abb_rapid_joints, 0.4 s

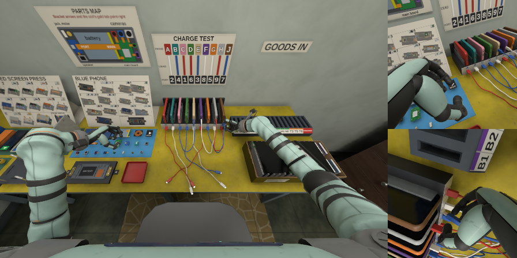R joints 32 36 -29 76 95 -58 148, 573 -160 889, 54 84 -6, -5 -4 -100, 11, tips 14 22 90, 14 56 91, 5 37 56. L joints 2 26 23 130 94 -108 60, 378 285 1012, 3 -57 -82, -100 -4 0, 14, tips 14 -21 91, 14 -58 91, 6 -37 62. Torso joints 319. Base. Head 0 49. Camera 99 0 1442, 62 0 -79, 0 -100 0
T_ROB_R: MoveAbsJ [31.6,35.8,-29.0,75.8,95.1,-57.8,147.7], vmax, fine, tool0;
T_ROB_R: g_MoveTo 11.4;
T_ROB_R: Set_thumb [14.3,22.4,90.2];
T_ROB_R: Set_index [14.4,55.9,91.0];
T_ROB_R: Set_middle [5.1,36.9,56.3];
T_ROB_L: MoveAbsJ [1.9,25.8,22.5,129.7,93.6,-108.4,60.5], vmax, fine, tool0;
T_ROB_L: g_MoveTo 13.9;
T_ROB_L: Set_thumb [14.0,-20.8,90.6];
T_ROB_L: Set_index [14.1,-57.8,91.4];
T_ROB_L: Set_middle [5.5,-36.9,61.9];
Set_torso [319.3];
Set_base [0.0,0.0,0.0];
Set_head [-0.2,48.7];

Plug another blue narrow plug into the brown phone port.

T_ROB_R: MoveAbsJ [29.5,35.8,-28.1,77.7,94.8,-55.7,148.6], vmax, fine, tool0;
T_ROB_R: g_MoveTo 10.2;
T_ROB_R: Set_thumb [14.3,23.4,90.2];
T_ROB_R: Set_index [14.6,55.1,91.2];
T_ROB_R: Set_middle [5.2,36.9,61.3];
T_ROB_L: MoveAbsJ [2.0,25.8,22.5,129.6,93.6,-108.5,60.5], vmax, fine, tool0;
T_ROB_L: g_MoveTo 14.6;
T_ROB_L: Set_thumb [14.1,-20.7,90.6];
T_ROB_L: Set_index [14.1,-57.9,91.4];
T_ROB_L: Set_middle [5.6,-37.0,61.8];
